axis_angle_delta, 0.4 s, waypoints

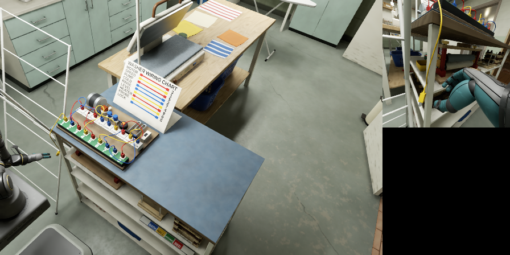R 391 274 725, 62 22 -75, 53 -82 20, 33, tips 13 17 105, 18 62 106, 3 62 105. Base. Camera -63 -866 2156, 62 29 -73, 53 -84 12

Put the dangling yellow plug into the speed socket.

position: 1.2 1.6 -0.7; rotation: -0.59 0.30 0.75 32.1; gripper: 3.3; thumb: 0.0 0.0 0.0; middle: 0.0 0.0 0.0
base: 0.0 0.0 0.0
